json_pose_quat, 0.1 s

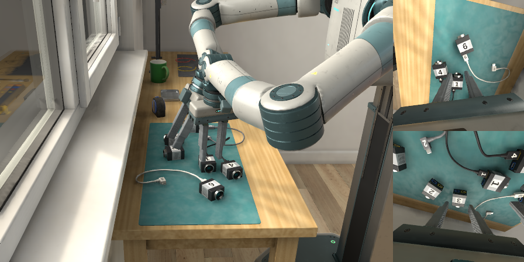R 600 31 60, 43 10 -90, -22 98 0, 62. L 500 149 70, 2 -9 -100, 94 33 -1, 38. Base. Camera 606 1150 611, -6 -91 -42, -100 5 3
{"right": {"position": [0.600, 0.031, 0.060], "rotation": [0.224, -0.108, 0.968, 0.025], "gripper": 0.062}, "left": {"position": [0.500, 0.149, 0.070], "rotation": [0.036, 0.576, 0.816, -0.030], "gripper": 0.038}, "base": [0.000, 0.000, 0.000]}

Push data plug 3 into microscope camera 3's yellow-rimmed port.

{"left": {"position": [0.588, 0.167, 0.077], "rotation": [0.093, 0.566, 0.817, -0.064], "gripper": 0.030}}
